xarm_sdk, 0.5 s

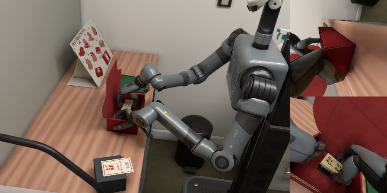R 591 -14 69, -1 0 -100, 100 1 -1, 40, tips 16 18 123, 26 75 125, 6 74 125, -15 71 120. L 613 113 37, 77 5 -63, 0 100 9, 24, tips 17 -26 124, 25 -67 124, 6 -67 125, -14 -67 121. Base. Camera 389 1146 931, 8 -82 -56, -99 -14 6
right.set_servo_cartesian([591.0, -14.2, 68.8, -179.6, 0.1, 90.5])
right.set_gripper_position(352)
right.move_thumb(16.3, 18.2, 123.3)
right.move_index(26.1, 74.5, 124.6)
right.move_middle(5.6, 74.2, 124.9)
right.move_ring(-14.8, 71.4, 120.5)
left.set_servo_cartesian([612.5, 112.8, 37.4, 172.1, 50.3, 173.8])
left.set_gripper_position(214)
left.move_thumb(16.6, -26.1, 123.9)
left.move_index(25.3, -66.7, 124.4)
left.move_middle(5.6, -66.8, 124.6)
left.move_ring(-14.4, -67.4, 120.7)
base.move(0.0, 0.0, 0.0)

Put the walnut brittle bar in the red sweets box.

right.set_servo_cartesian([590.7, -15.6, 48.6, -179.9, -0.2, 90.5])
right.set_gripper_position(379)
right.move_thumb(16.3, 17.0, 123.3)
right.move_index(26.1, 76.6, 124.6)
right.move_middle(5.6, 76.2, 124.7)
right.move_ring(-14.8, 73.4, 120.3)
left.set_servo_cartesian([612.3, 112.3, 37.6, 172.1, 50.3, 173.7])
left.set_gripper_position(213)
left.move_thumb(16.6, -25.8, 123.5)
left.move_index(25.5, -66.7, 124.4)
left.move_middle(5.6, -66.2, 124.3)
left.move_ring(-14.3, -67.0, 120.8)
base.move(0.1, 0.0, 0.0)
